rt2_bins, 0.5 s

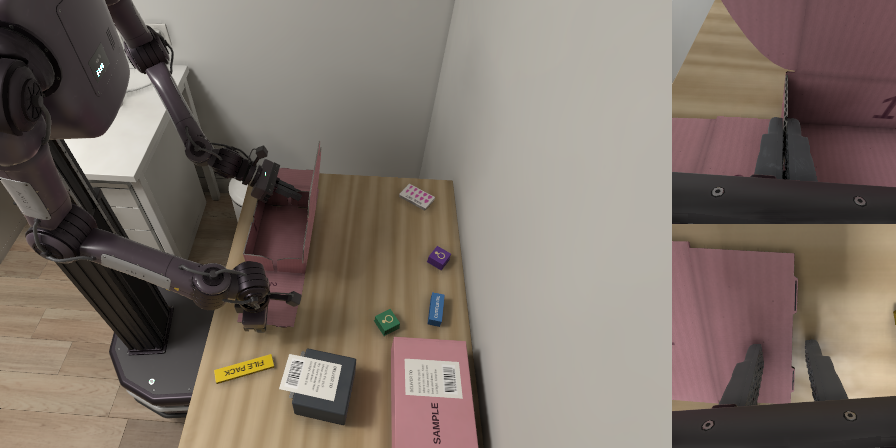R 356 -253 15, -2 11 -99, -6 -99 -11, 35. L 444 108 55, 86 -15 -48, -17 -99 0, 2. Base. Camera 505 -767 1014, 3 62 -78, 100 -5 0

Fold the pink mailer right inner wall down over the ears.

0 130 141 128 128 122 130 173 128 127 128 128 128 128 255 128 128 128
